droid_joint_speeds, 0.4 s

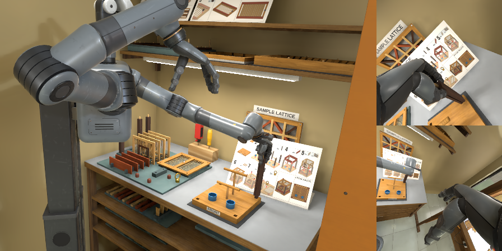R joints 98 139 -52 139 -58 82 -149, 301 -241 1441, 0 0 -100, 100 0 0, 96, tips 17 -13 122, 29 106 123, 6 107 125, -18 107 121. L joints 60 16 -60 55 23 -78 87, 731 84 1054, 0 1 -100, -82 -57 0, 16, tips 17 -29 123, 25 -62 125, 6 -61 124, -14 -42 57. Torso joints 856. Camera 94 -1093 1588, 22 93 -29, 98 -21 6

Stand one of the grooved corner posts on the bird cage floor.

[0.00, 0.00, 0.00, 0.00, 0.00, 0.00, 0.00, 0.00, 0.000, 0.000, 0.000, 0.000, 0.000, 0.000, 0.000, 0.000, 0.000, 0.000, 0.000, 0.000, -0.01, 0.00, 0.00, 0.01, 0.00, 0.00, 0.00, 0.98, 0.000, 0.000, 0.000, 0.000, 0.000, 0.000, 0.000, 0.000, 0.000, 0.000, 0.000, 0.000, 0.000]
